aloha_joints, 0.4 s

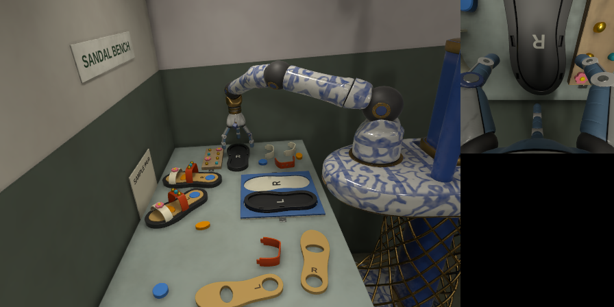R joints 24 72 -42 55 44 68 -30, 522 -406 58, -1 1 -100, 86 -51 -1, 131, tips 0 -74 147, 63 37 147, -64 37 147. Torso joints 571. Base. Camera 453 885 638, 8 -89 -44, -100 -4 -9
[0.412, 1.249, -0.737, 0.958, 0.761, 1.181, -0.517, 0.92, 0.000, -0.074, 0.147, 0.063, 0.037, 0.147, -0.064, 0.037, 0.147, 0.571, 0.000, 0.000, 0.000]

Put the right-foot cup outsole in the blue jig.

[0.424, 1.261, -0.732, 0.941, 0.765, 1.172, -0.519, 0.93, 0.000, -0.074, 0.147, 0.064, 0.037, 0.147, -0.064, 0.037, 0.147, 0.571, 0.000, 0.000, 0.000]
